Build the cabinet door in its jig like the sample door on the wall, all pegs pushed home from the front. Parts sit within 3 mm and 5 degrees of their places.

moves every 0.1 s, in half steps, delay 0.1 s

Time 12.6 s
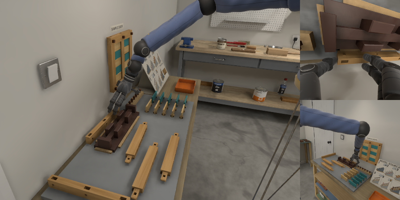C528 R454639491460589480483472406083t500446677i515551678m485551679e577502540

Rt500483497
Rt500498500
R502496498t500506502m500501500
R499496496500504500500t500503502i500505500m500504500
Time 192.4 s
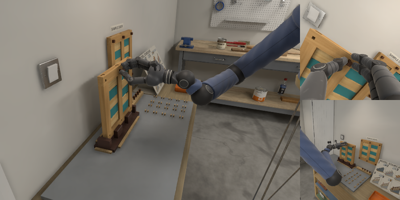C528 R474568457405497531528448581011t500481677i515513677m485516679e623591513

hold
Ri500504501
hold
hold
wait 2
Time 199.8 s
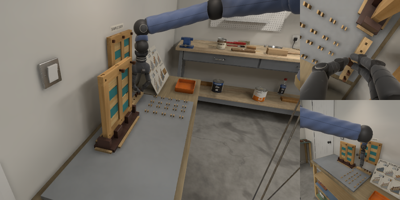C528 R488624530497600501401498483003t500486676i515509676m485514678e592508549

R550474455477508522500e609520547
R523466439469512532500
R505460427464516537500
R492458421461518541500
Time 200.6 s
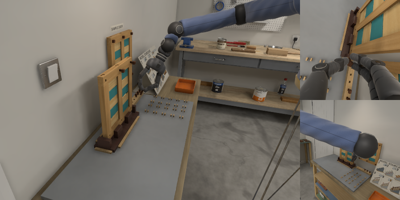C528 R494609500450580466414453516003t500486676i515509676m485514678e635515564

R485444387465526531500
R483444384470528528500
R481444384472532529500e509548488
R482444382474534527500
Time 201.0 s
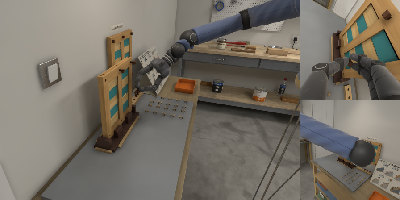C528 R490597475428558463431443544003t500486676i515509676m485514678e643522563

R482444380476536528500
R483448384480538528500
R488456401484536527500e464608448
R490464418487534524500t500504499m500491497e462612439
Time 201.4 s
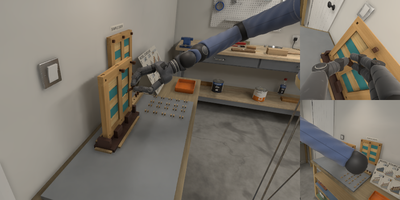C528 R486586454412540474453441566003t500486676i515509676m485514678e638538557

R490468429489532522500e461624422
R492474439492530521500e463628411
R495480448494528519500e464626400
R496482452494528517500m500493497e464624388
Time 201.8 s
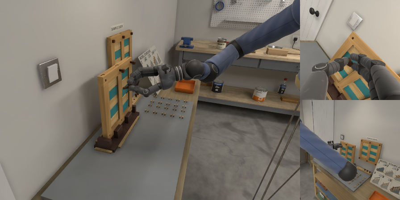C528 R483578438403523493481442579003t500485676i515509676m485513678e629562542

R494482452494528517500t500504499i500501501e461622373
R493484454496528518500m500494498e461616363
R491486455498530518500e461608355
R491484457498530518500t500503499e463594353
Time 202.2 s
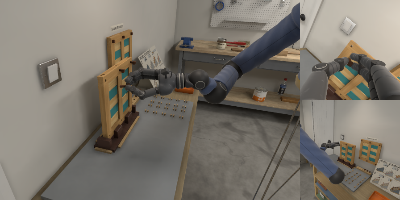C528 R482574429401512510502444583004t500485677i515510677m485514678e620586517

R488486461496528518500t500502499i500501500m500495498e469578357
R474488470497526516500t500501499m500496498e479566367
R461488482498522512500i500502500e487552387
R465494493t500502499e496530430
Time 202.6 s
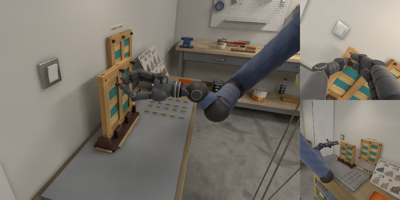C528 R477571423404501527523448582005t500484677i515510677m485513678e614603489

R475500503t500505498i500499500m500495498e502514472
R487500503t500507498i500497500m500493498e504504493
Ri500497499
hold
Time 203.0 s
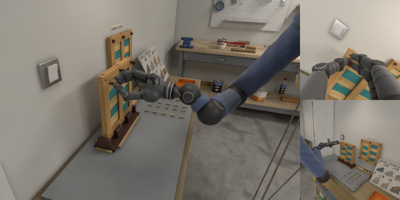C528 R472570424405500531526449582004t500485676i515510677m485514678e613607479

Rt500504499i500499500
Rt500503499i500501501m500493498
Rt500502499i500502501m500495498
R500496498t500501500i500502501e503504496
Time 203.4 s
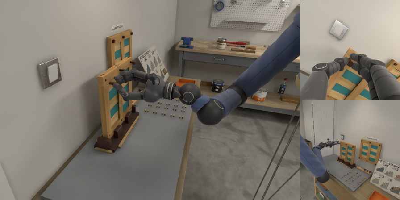C528 R472570423405500531526449582004t500485677i515509677m485514678e613607479

R498494498502502502500i500503501m500496499e509510486
R496492497502504502500m500497499e510514473
R496492497e508514469
R494492499500504500500t500501499e507514469
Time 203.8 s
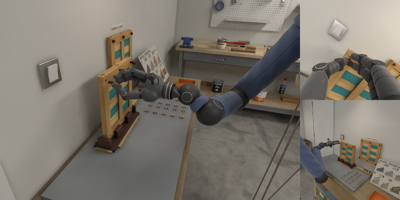C528 R471570423405499532528449581006t500484677i515511678m485514678e615609475

R492492498502504502500i500501500m500498499e504512470
R490494500e507510475
R487498501t500502499e508508481
R485496505500500500500t500504499i500499500m500496499e500502490
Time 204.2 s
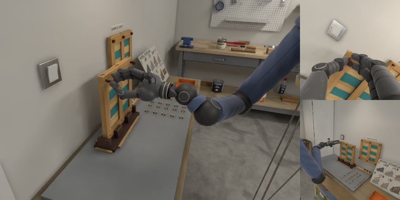C528 R469569424406498534530449580007t500484677i515512678m485514678e616612468

R483496503t500505498i500498499m500495498e492496500
R483496503i500497499
R487498501i500498499
R494498499t500503499
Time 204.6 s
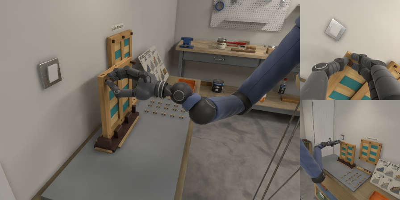C528 R465568425406498534530449580004t500485676i515510677m485514678e616612467

hold
hold
hold
Rt500501499m500498499
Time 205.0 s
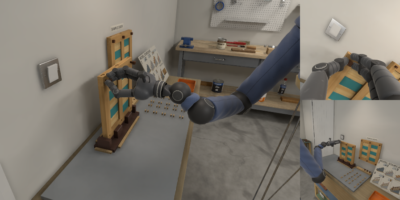C528 R464568425406498534530449580004t500485676i515510677m485514678e615612467

Rt500499500m500501500
Rt500498500i500502500m500502500
Rt500497500i500504500m500503500
Rt500496500i500505500m500504500
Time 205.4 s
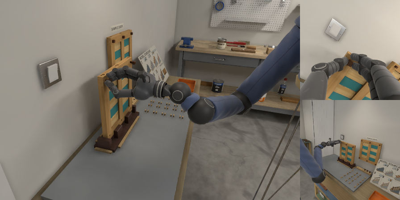C528 R464568425406498534530449580007t500483676i515511677m485516678e615612467

Rt500496500i500507501m500505500
Rt500497500i500506501
Rt500498500i500505501m500502500
hold
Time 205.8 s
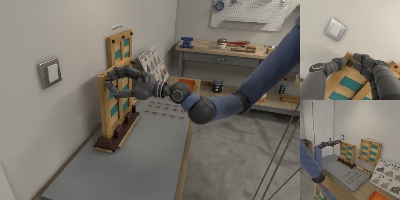C528 R464568425406498534530449580017t500479676i515518677m485520678e615612467

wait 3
R509498496i500501500
R518498492
R537496487500498498500
R555494481500496498500t500498500i500502500m500502499e531508507
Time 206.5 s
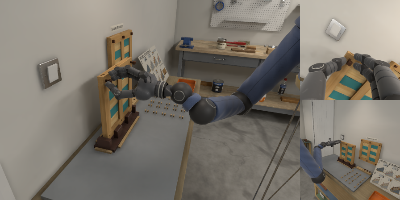C528 R466569425406499534530449580019t500478676i515520678m485521678e616613467

R553488482500486492500t500490500i500510500m500510499e531498539
R537482491499474484500t500482500i500518500m500518500e522480580
R516478499498470481500t500484500i500516500e510462610
R502480502500470482500
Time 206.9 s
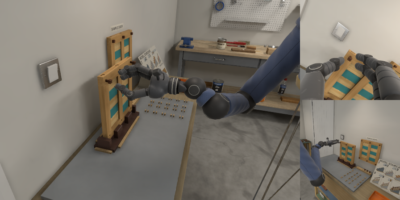C528 R476567422403505524518447583037t500469677i515529678m485529678e623612475

R493480503500470482500
R494480501500470482500e490414645
R496482501501474484500e484402644
R498484502501478486500e482394637
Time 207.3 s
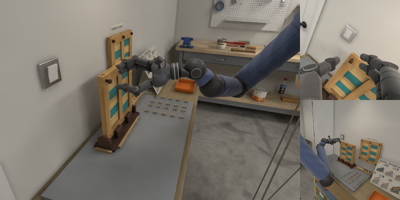C528 R475563422402519504493447584056t500460677i515539678m485538678e621600500

R496484499501480486500e480388625
R496486501501480486500e481388610
R495486503501480486500e478390597
R495486503501480484500e468388585
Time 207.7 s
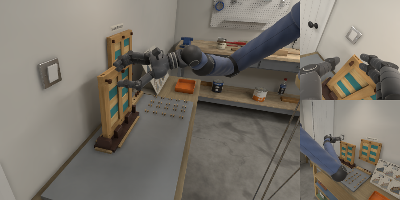C528 R474561422404528491477447582057t500459677i515539678m485539678e616580523

R493484503501478484500e460382575
R491484504504478482500e457392558
R491484504504478480500e459410540
R489482504504478478500e453418527
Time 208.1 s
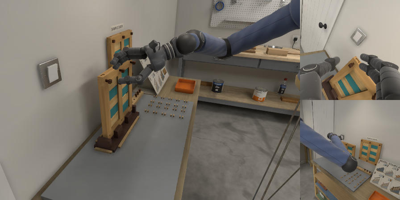C528 R473559423410537479461449577057t500459677i515539678m485539678e609559537

R485478505508476473500e438410522
R482474507510474469500
R480474506515474466500
R480476506520476463500
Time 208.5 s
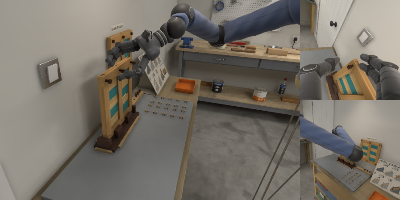C528 R470555424422553467440454566057t500459677i515539678m485539678e597541541

R481476504522480462500
R481478502525482458500
R482480500529484457500
R484484497526488463500e402406441
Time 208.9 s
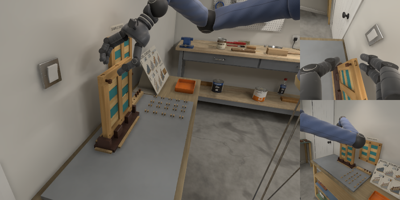C528 R467552426445576465420464548057t500459677i515539678m485539678e576522535

R491488496522494472500e426398454
R494490499521496476500e445382468
R494490499519494477500e450374465
R492492498519494475500e452372457
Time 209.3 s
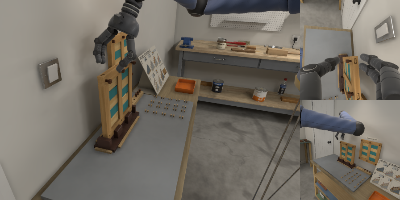C528 R464551426465591477411476538057t500459677i515539678m485539678e560499526

R492496498520496473500e451370441
R491496496522496474500e452374429
R489500496521496476500e454388419
R484508499519496475500e452408408
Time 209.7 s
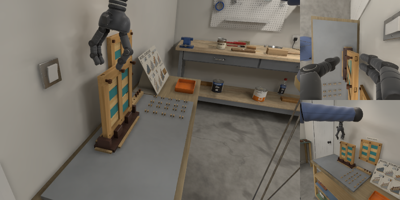C528 R463551427482597487406487533057t500459677i515539678m485539678e550472514

R481516502517496479500e457432411
R481518504510498490500e473460441
R487514503505498497500e488484471
R498506502e494498489
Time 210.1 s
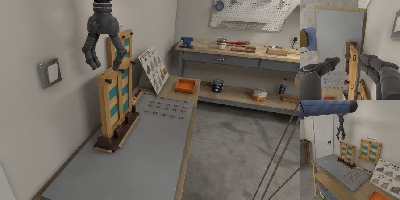C528 R459554428498600499404499529057t500459677i515539678m485539678e542455497

Re495506495
hold
hold
hold
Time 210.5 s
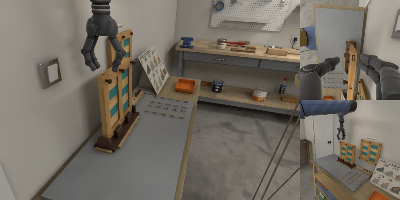C528 R458555429499600500404499528057t500459677i515539678m485539678e541455496

hold
R501498496
hold
hold
R502512498e497496493
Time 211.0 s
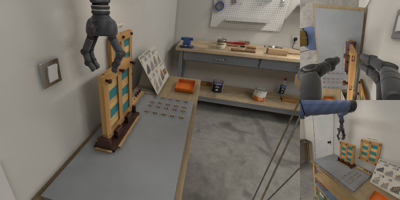C528 R458555428499600500404499528057t500459677i515539678m485539678e541455496

R502528498502502500500t500501500e498486489
R502540498e498488489
R502546500e498494491
R504542501500500502500e496508497
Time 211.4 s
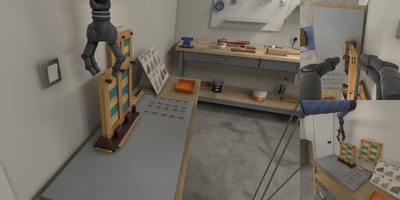C528 R458561428499600501404498529056t500460677i515539678m485539678e541452494

R502528498t500504500i500496500m500496500
R500512498t500512500i500489500m500488500
R498502498t500512500i500489500m500488500
R498496498t500510500i500489500m500489500
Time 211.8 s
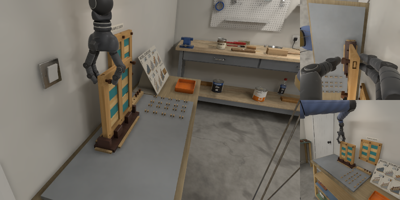C528 R458568429498600501404498529048t500464677i515535678m485535678e541453494

Rt500504499i500497500m500497499
R498496498t500508498i500495499m500494498
Rt500513495i500492497m500490496
R498496498t500513495i500491497m500489497
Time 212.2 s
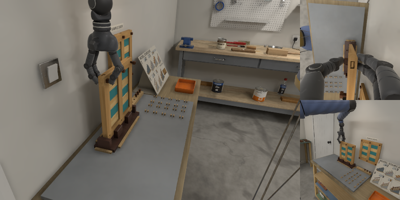C528 R457568429498600501404498529033t500472676i515527678m485528678e540454494

R498496498t500514495i500489497m500488497
Rm500488497
hold
hold
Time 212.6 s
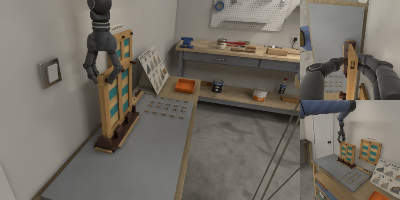C528 R457568429498600501404498529031t500474676i515527678m485527678e540454494

hold
hold
R502496498
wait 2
Rt500513496
hold
Rt500510497i500492498m500491498
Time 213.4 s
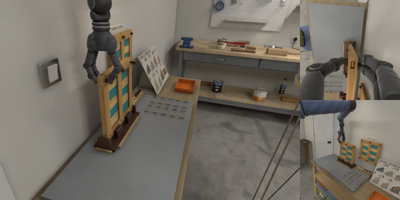C528 R457568430498600501404498529031t500474676i515527678m485527678e540454494

Rt500504499i500497499m500497499
Rt500499500i500501500m500501500
Rt500498500i500502500m500502500
Ri500502500m500502500
hold
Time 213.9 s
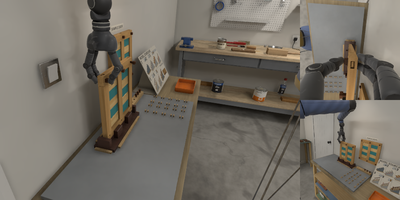C528 R457568430498600501404498529034t500471676i515528678m485528678e540454494

R503494496t500497500i500504500m500503500
R503486496t500491500i500508500m500508500
R502478500t500491500
R506470511i500505500e508470500
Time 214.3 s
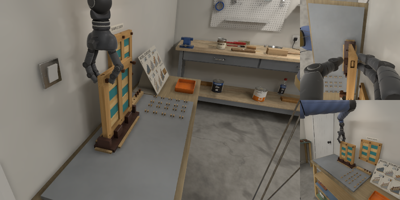C528 R457567430498600501404498529042t500468676i515532678m485532678e541453494

R512466529e517452506
R524474560m500501500e531464535
R535490587e540488562
R538500600e545502571
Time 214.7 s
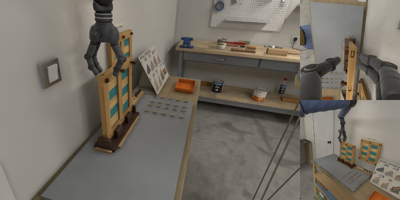C528 R459561437498600501404497529053t500461676i515537678m485537678e545445498

R535502595e542506564
R526514571e529512545
R516524540
R508526518
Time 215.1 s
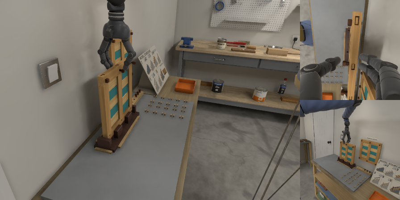C528 R466563457498600501404498529053t500461676i515537678m485537678e555445512

R504520509t500504500i500496500m500496500
Rt500512500i500488500m500488500
R500500502m500488500
R498496500t500501500i500500499m500499500
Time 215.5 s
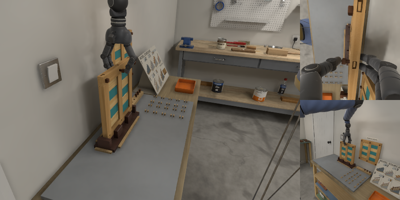C528 R467568460498600501404498529045t500466676i515533678m485533678e556447515

R498496498t500505499i500496499m500495499
R498496498t500511497i500492498m500491497
R498496498t500516495i500487497m500487496
Rt500513496m500489497
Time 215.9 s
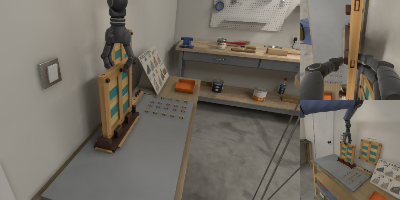C528 R467568461498600501404498529032t500472676i515527677m485527678e556447515

R501496496t500513496m500489497
hold
Rm500489497
Rt500511497i500492498m500491498
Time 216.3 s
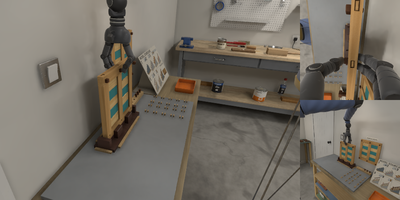C528 R466568461498600501404498529031t500473676i515527677m485527678e556448514

Rt500504499i500497499m500497499
Rt500499500i500501500m500501500
Rt500498500i500502500m500502500
hold
Ri500501500
Rt500498500i500503500m500503500
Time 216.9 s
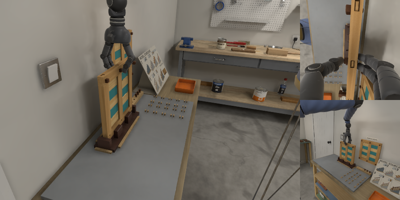C528 R466568461498600501404498529035t500471676i515529677m485529678e556447514

R500488498t500491500i500509500m500508500
R502478498t500496500i500503500m500503500
R508470510t500492500i500507500m500507500
R513466525m500505500
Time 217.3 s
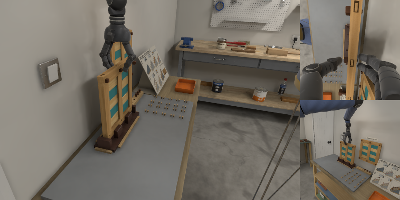C528 R466566461498600501404498529045t500466676i515534678m485533678e556446514

R523474558t500495500e530488531
R535488587e545494548
R539498598e552504556
R538502594e549508551
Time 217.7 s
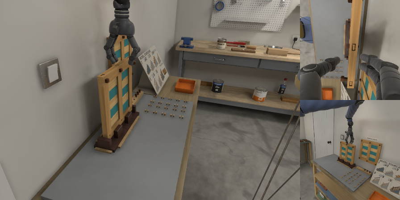C528 R470561470498600501404498529056t500460676i515538678m485538678e564443522

R528514571
R517524544
R510526522
R504520509t500503500i500497500m500497500
